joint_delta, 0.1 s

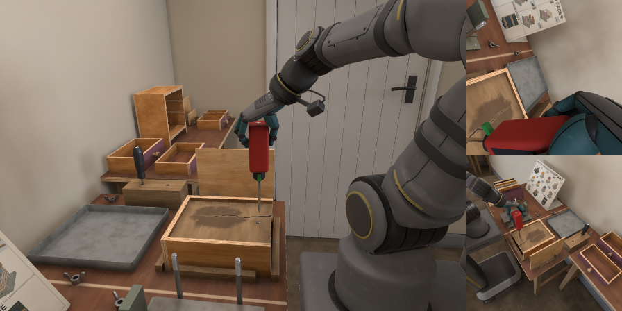R joints 72 -36 8 136 41 53 -95, 264 -209 281, 4 -37 -93, 99 10 0, 36, tips 13 12 104, 18 61 105, 3 62 106. Torso joints 529. Base. Camera 220 380 479, 15 -92 -36, -99 -15 -4

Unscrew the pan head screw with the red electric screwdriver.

R500501499498499501500485t501524494i499484496m500492498 B500500500
